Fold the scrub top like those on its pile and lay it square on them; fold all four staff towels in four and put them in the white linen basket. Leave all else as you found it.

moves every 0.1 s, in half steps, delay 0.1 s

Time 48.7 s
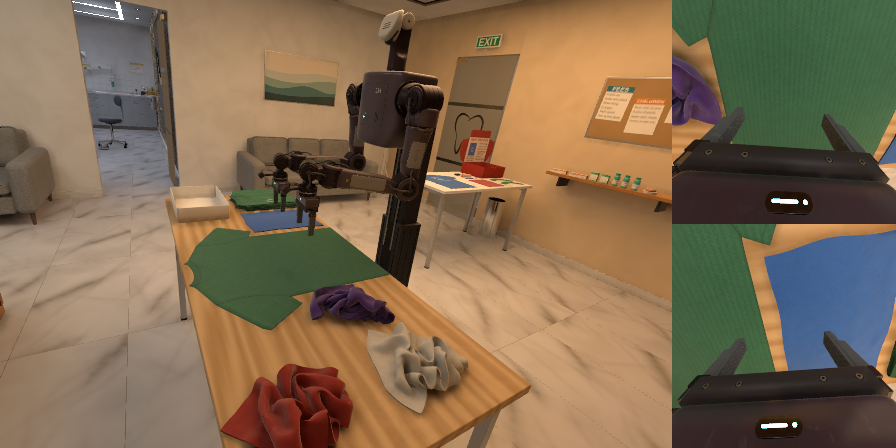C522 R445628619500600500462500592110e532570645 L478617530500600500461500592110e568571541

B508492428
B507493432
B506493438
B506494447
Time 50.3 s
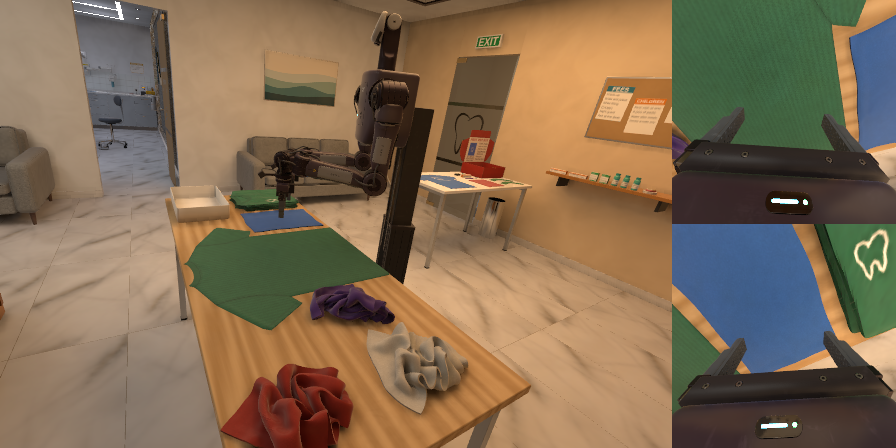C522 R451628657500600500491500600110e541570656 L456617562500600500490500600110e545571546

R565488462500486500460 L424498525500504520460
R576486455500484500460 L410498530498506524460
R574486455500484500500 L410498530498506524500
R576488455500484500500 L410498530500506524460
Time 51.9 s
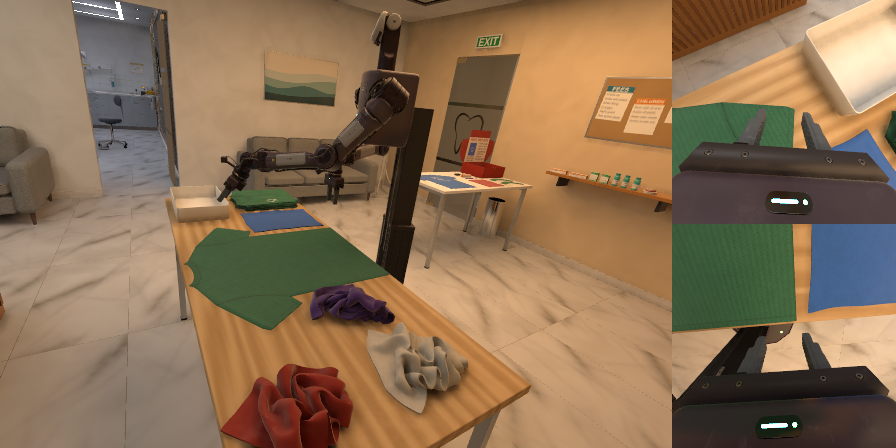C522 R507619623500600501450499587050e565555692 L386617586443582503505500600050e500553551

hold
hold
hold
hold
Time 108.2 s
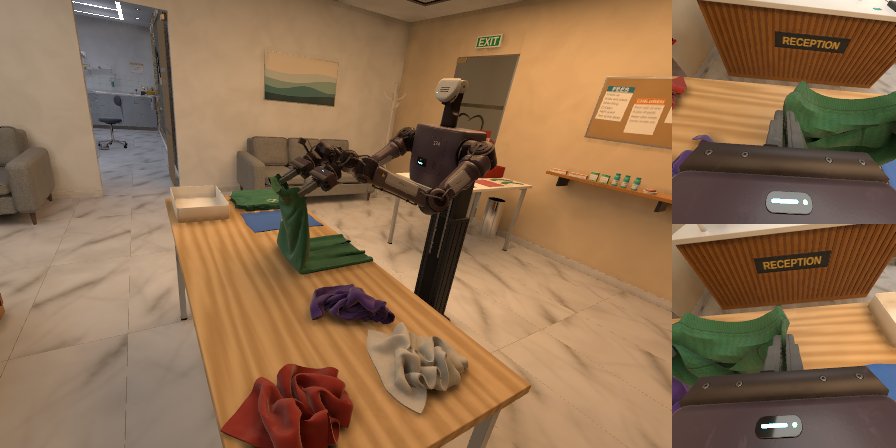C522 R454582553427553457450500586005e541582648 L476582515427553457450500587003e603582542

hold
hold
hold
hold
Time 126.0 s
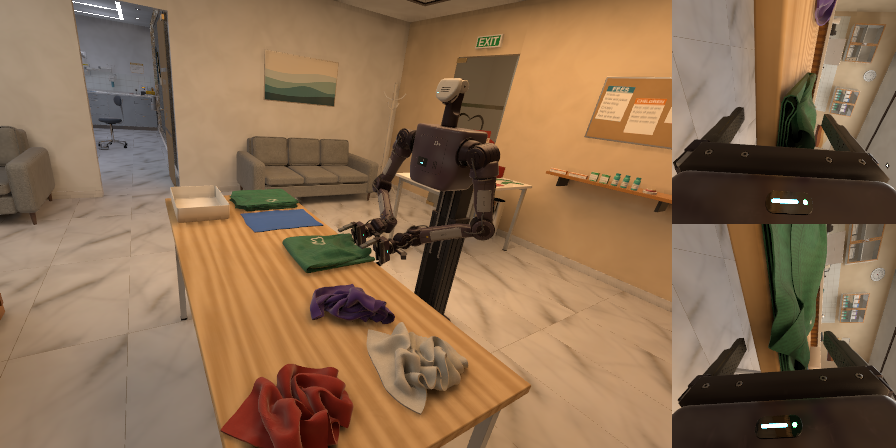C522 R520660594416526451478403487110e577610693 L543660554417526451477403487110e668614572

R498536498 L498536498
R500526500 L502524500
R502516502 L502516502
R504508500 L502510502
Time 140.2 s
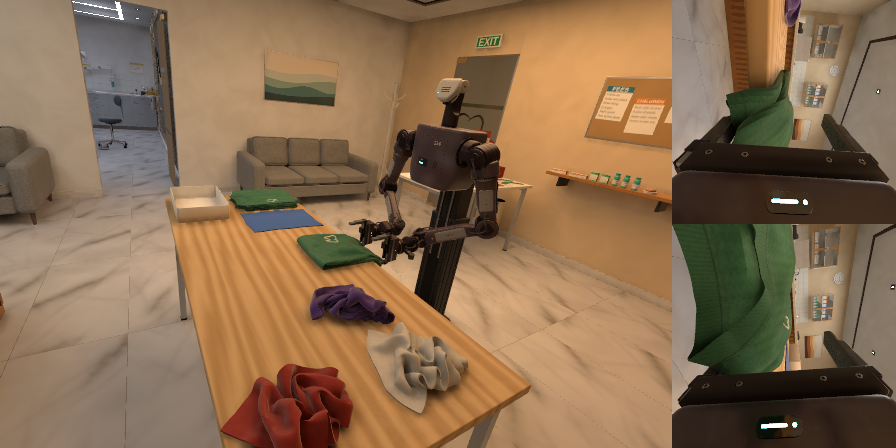C522 R531649600414505450496400498110e587611699 L554649560414504450496400498110e676612573

R506472501 L506474503502500498500
R504472502502500498500 L504472502502500498500
R502474502 L502472502502500498500
R502484502 L502482502
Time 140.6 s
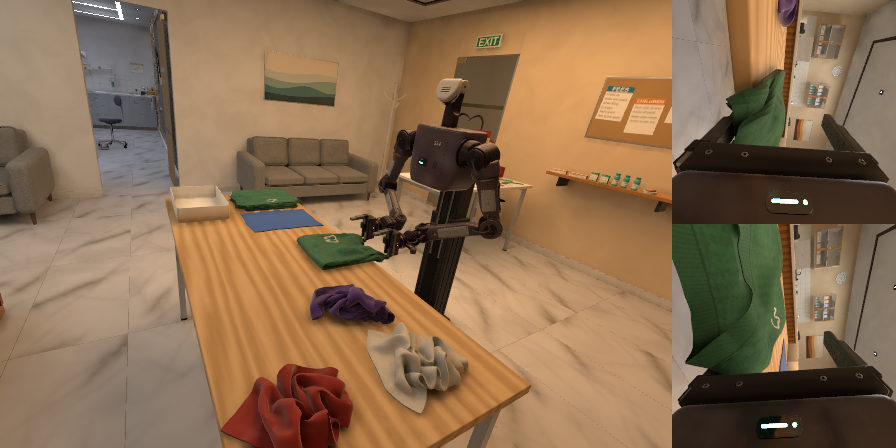C522 R531644600414507450494400497110e586610701 L555644561414507450494400496110e679611572

R502494502500500500500 L502494500
hold
R500498500
hold
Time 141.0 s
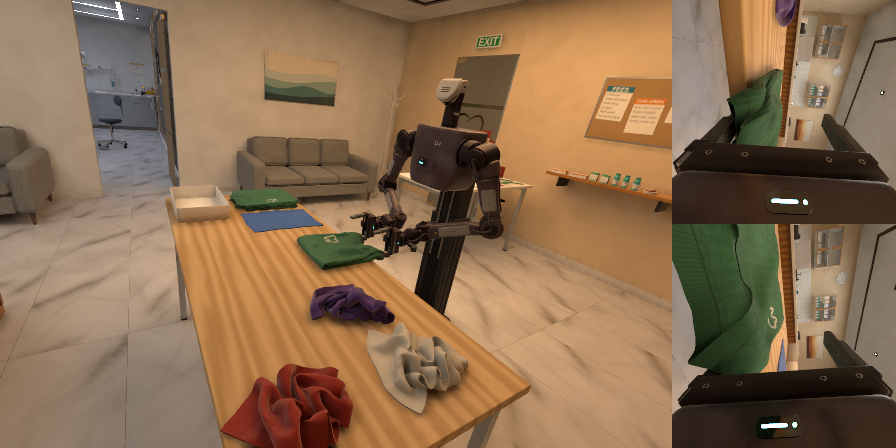C522 R531643600414507450494400496110e585610702 L555643561414507450494400496110e679611571

hold
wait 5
R502496500500500500480 L500496500500500500480
R500494500500500500460 L500494500500500500460
R500504500 L502504500
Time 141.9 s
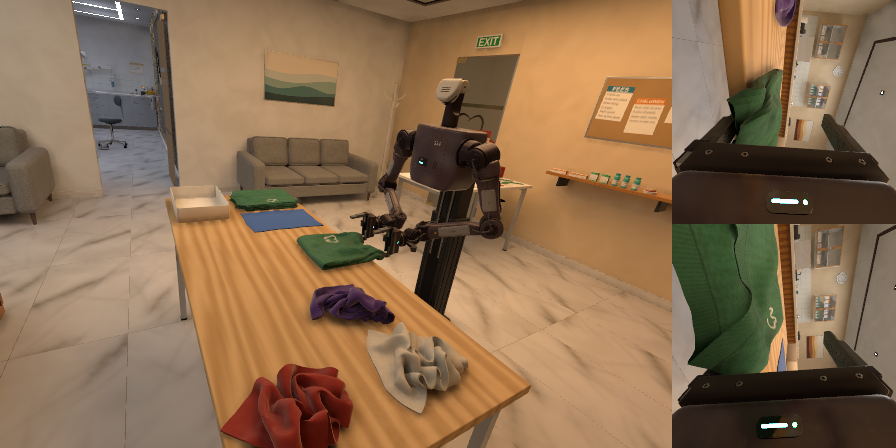C522 R531643600414507450494400496110e585610703 L554642561414507450494400496110e679611571

R502516502500500500460 L502516502500500500460
R504522502 L502522502
R504520502500500500460 L502520502500500500460
R502520502500500500460 L502520502500500500460
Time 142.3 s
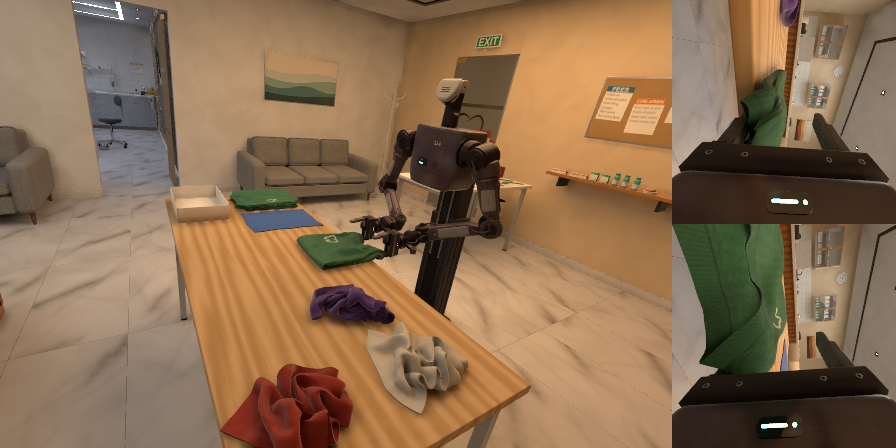C522 R532647600414507450494400496074e586610701 L555647561414507450494400496070e678611572

R502520502500500500460 L502520502500500500460
R502518500500500500460 L504518500500500500460
R502518500500500500460 L504516500500500500460
R502514502 L502514502500500500460
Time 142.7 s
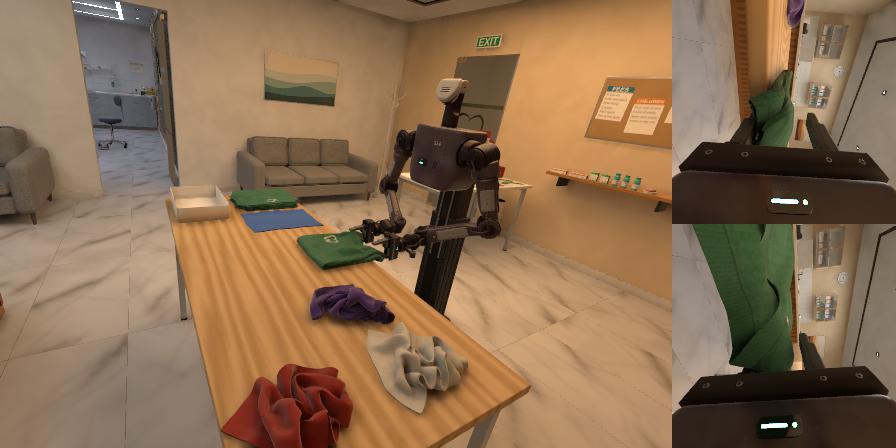C522 R532651600414507450494400497027e588611700 L555651561414507450494400496049e677612574

R502512502500500500490 L502514502498500500460
R504510502500500500492 L502510500498500500466
R502510500500500500492 L502508500500500500500
R502508500500500500492 L502506500
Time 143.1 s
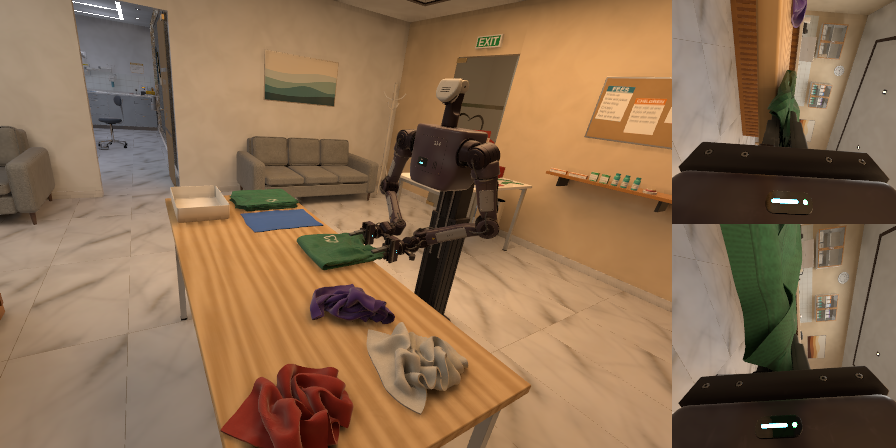C522 R532654601414507449494400497017e588611699 L555653561414507450494400497008e677612574

R502506502500500500494 L502506502
R502504502500500500495 L502504502
R502500502500500500495 L502502500
hold
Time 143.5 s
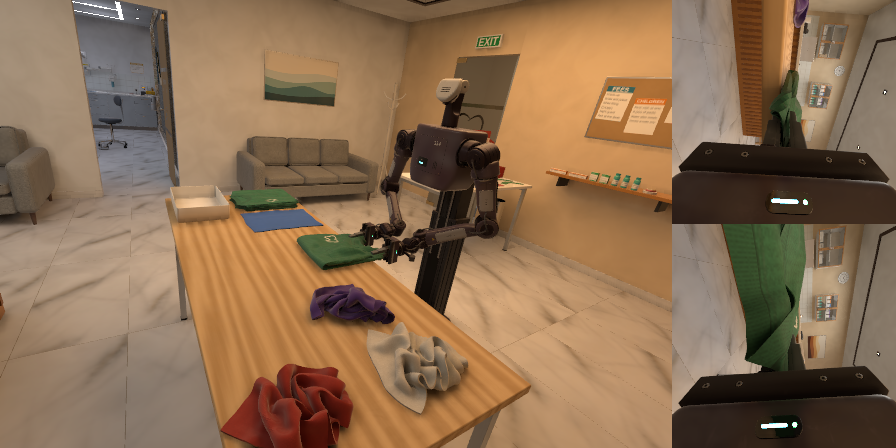C522 R532655601414507449494400497009e589612698 L555655561414507450494400497008e676612575

R502500500
hold
hold
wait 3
R491466495507500489500 L493468495507500489500
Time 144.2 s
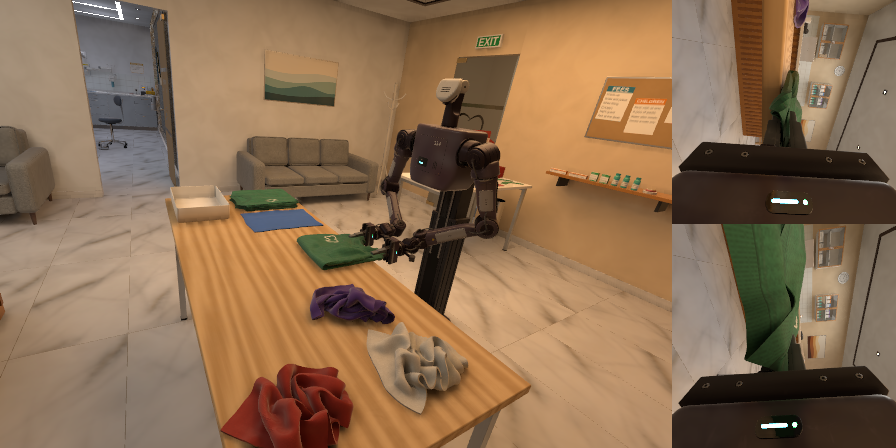C522 R532655601414507449494400497009e589612698 L555655561414507450494400497008e676612575

R481436490512500481500 L483438489512500481500e517492468
R475432486512500479500 L475432486512500479500e505494469
R472442482510500481500 L471440485510500481500
R466448479511500483500 L466446479511500483500
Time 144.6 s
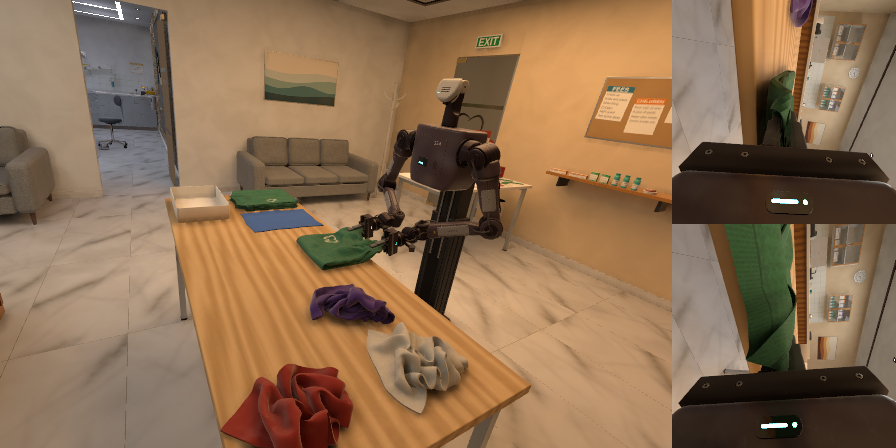C522 R528643598416522451481402489009e583609703 L551643559416522451481402489008e678611569

R462452477511500483500 L462452477511500483500
R458454476510500481500 L458456476510500481500
R456456476510500481500e462498477 L456456476510500481500
R456456474510500481500 L456456474511500483500
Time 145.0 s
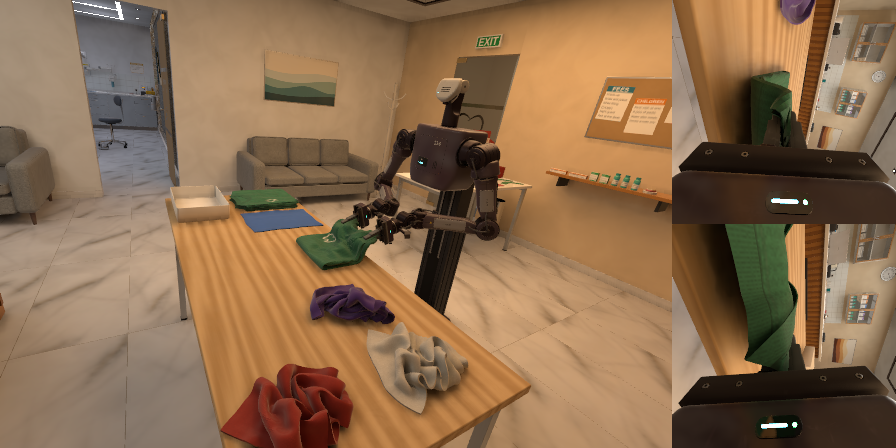C522 R520634593419535453470406482009e578608701 L543634554419535453470406483008e672613569

R456458474511500483500 L456458474511500483500e435508494
R456456474509500483500 L456456474511500483500e429506492
R456456474509500485500 L457456472511500485500e425502493
R456456474509500485500 L455456472509500485500
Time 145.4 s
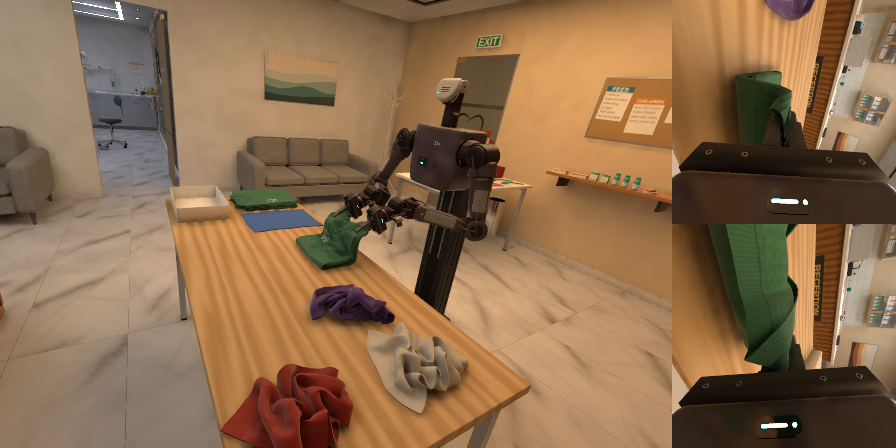C522 R509625588424548456458413476009e570608695 L532625548424548456458412476008e658615568

R454458474509500487500 L454456474507500487500
R453456472507500487500 L453458472509500487500
R453456470507500485500 L453458470509500485500
R453458470507500485500 L451456472507500485500
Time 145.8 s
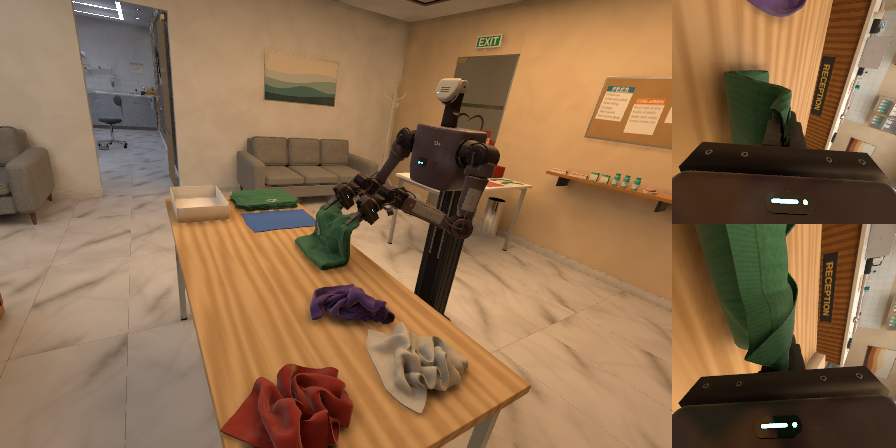C522 R499616581430559459449419471009e566608683 L522616542430558459450419470008e641614566

R451458470509500487500 L451456470507500487500
R449458468509500487500 L449458468509500487500
R451460470507500487500 L451460472509500487500
R472476482 L473474484
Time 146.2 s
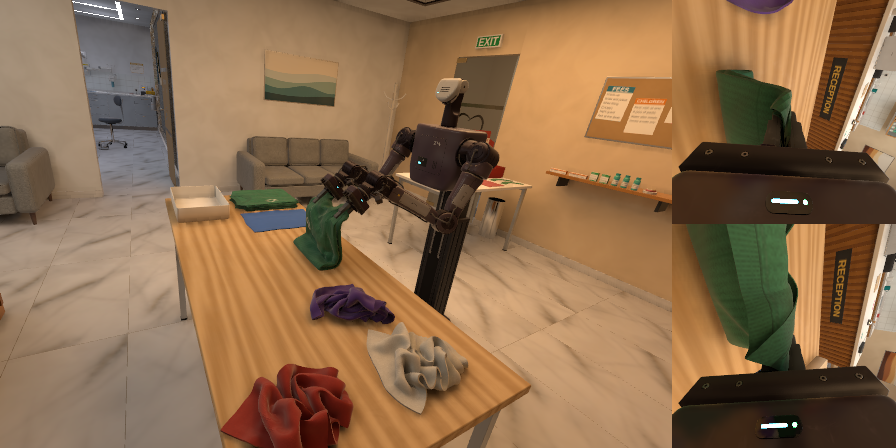C522 R486606574437569464440428465009e562605661 L509606534437569464441428465008e619605563

hold
R504496504500500500500 L504496504500500500500
hold
hold
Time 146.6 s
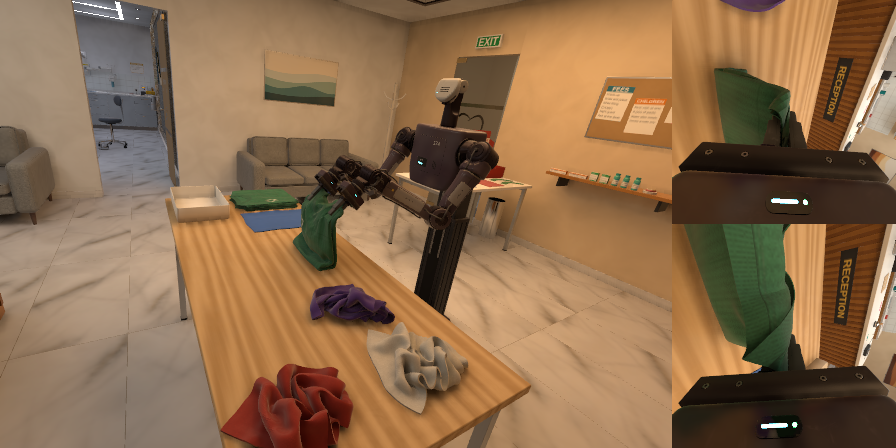C522 R483604572439571464439429465008e562605660 L506604533439571464439429464008e617604562

hold
L502500500
L504500500
L504498498
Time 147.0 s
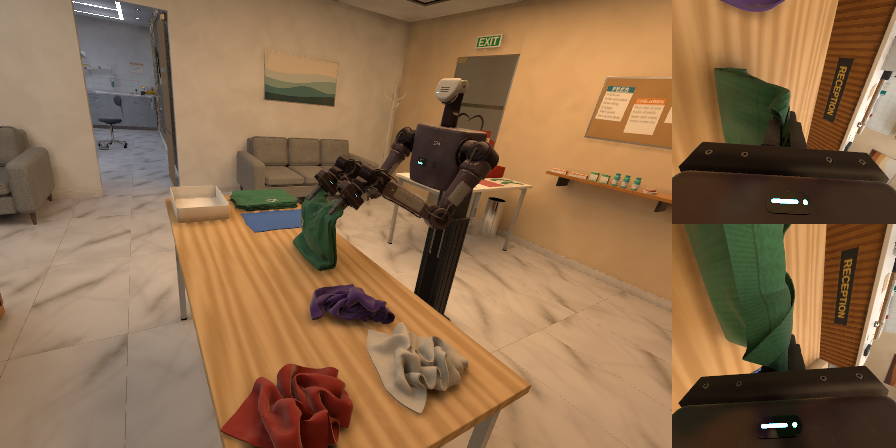C522 R483604572439571464439429465008e562604660 L506604533439571465439429464008e617604562

hold
L502498500
hold
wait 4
R502494502 L502496502
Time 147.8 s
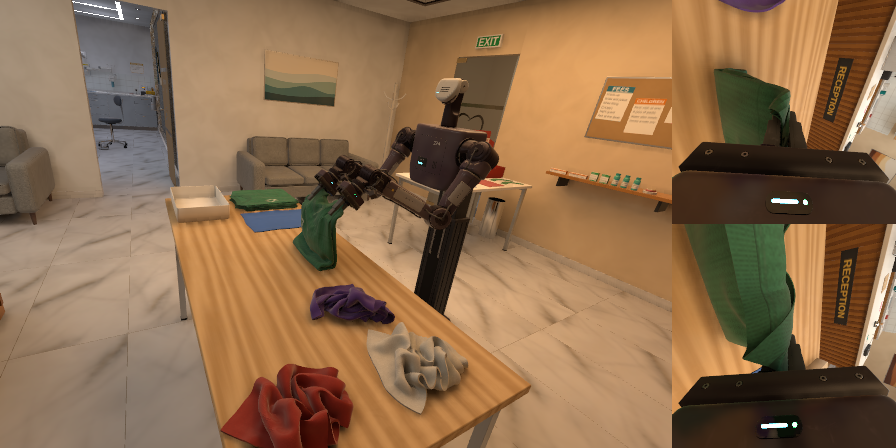C522 R483604572439571464439429465008e562604660 L506604532439571464439429464008e617604563

R502486502e501488492 L502488502e498488498
R502476502e501476492 L502476500e498474498
R504466500e501464494 L504462500e496464502
R504456502e497458494 L504454502e494458503
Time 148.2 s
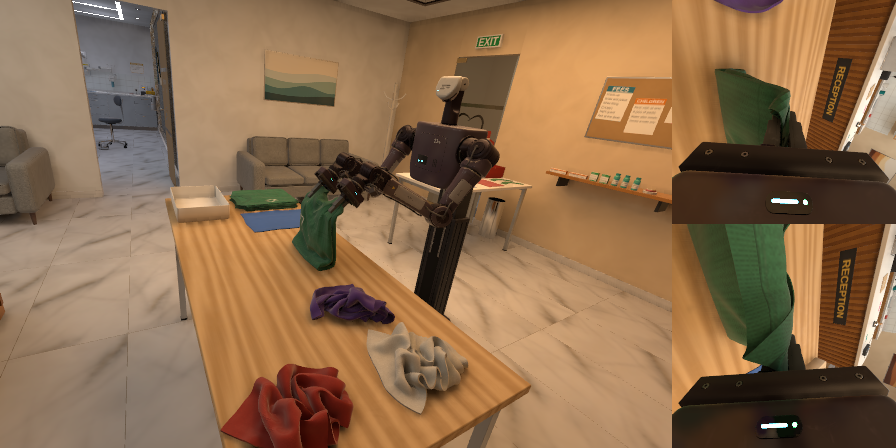C522 R483600572439571464439429465008e562600659 L506599532439571464439429464008e617599562

R502446502e495454492 L502446504e492454499
R502450502e497456492 L502452502e492454501
R502454500e499456492 L504456500e494456503
R502458500e499458494 L504456500e494456503
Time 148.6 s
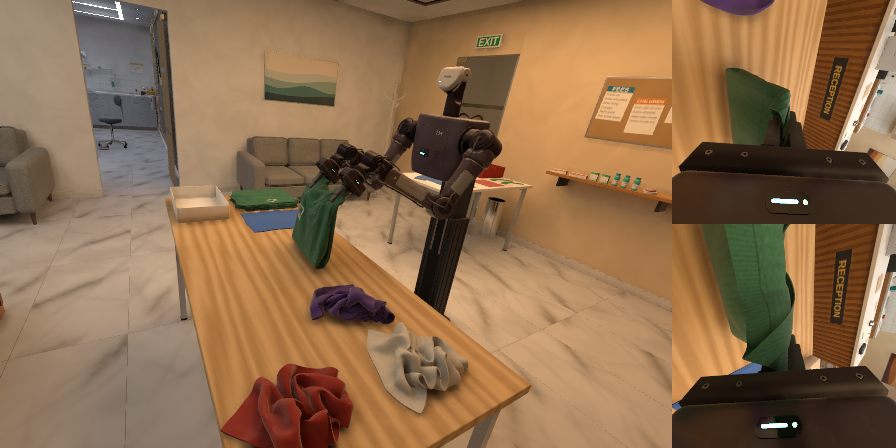C522 R483589572439571464439429465009e561591659 L506589532439571464439429464008e617590561

R502460502e500458496 L502458502e496458504
R502460504e502458496 L502460502e496458504
R504456502e501458494 L504458502e496456504
R504456500e499456494 L504456502e494456505
